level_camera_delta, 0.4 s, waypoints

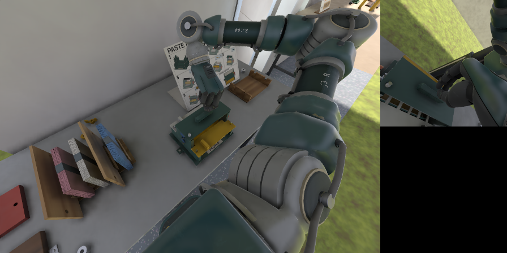R 58 352 317, -12 98 -16, 63 -5 -78, 0, tips 15 42 123, 23 54 125, 6 54 125, -10 40 62, -21 40 56. Base. Head -39 57. Camera 548, 0 84 55, 100 0 0

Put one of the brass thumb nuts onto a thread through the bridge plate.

R502502502496500503500t501510497i499493498m500493498r500500501l501500501 B500500500
